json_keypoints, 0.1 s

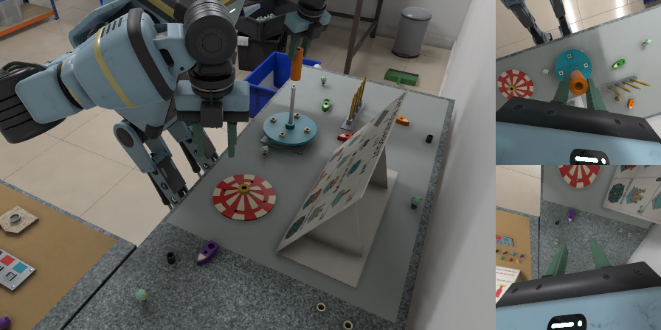R 399 -417 1129, -1 0 -100, 89 47 -1, 42. L 346 91 1081, -22 13 -97, 50 87 0, 29. Base. Camera 687 -847 1549, -35 66 -66, 88 47 0
{"right": {"points": [400.5, -417.1, 1249.0, 371.5, -431.0, 1129.4, 426.2, -402.3, 1128.7]}, "left": {"points": [373.0, 75.1, 1197.2, 358.6, 112.0, 1081.4, 334.4, 69.9, 1081.2]}, "base": [0.0, 0.0, 0.000]}

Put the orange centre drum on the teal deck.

{"right": {"points": [400.3, -416.7, 1249.3, 371.4, -430.7, 1129.6, 426.0, -401.9, 1129.0]}, "left": {"points": [373.6, 68.1, 1193.3, 352.1, 92.1, 1077.3, 342.2, 74.7, 1077.3]}, "base": [-0.1, -0.2, 0.000]}
